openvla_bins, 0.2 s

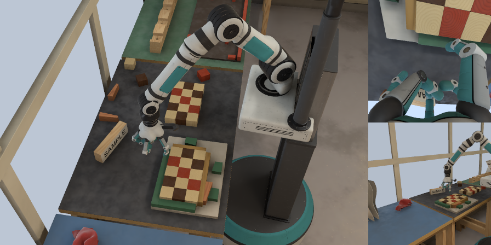R -130 98 1734, 1 68 74, -83 42 -37, 39, tips 0 28 100, 60 -19 147, 16 22 109, -16 22 109, -57 -24 147. Base. Camera 1467, -1 -66 -76

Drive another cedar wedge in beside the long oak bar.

96 107 149 129 107 105 62 128 128 128 128 128 128 128 128 128 128 128 128 128 128 128 128 128 128
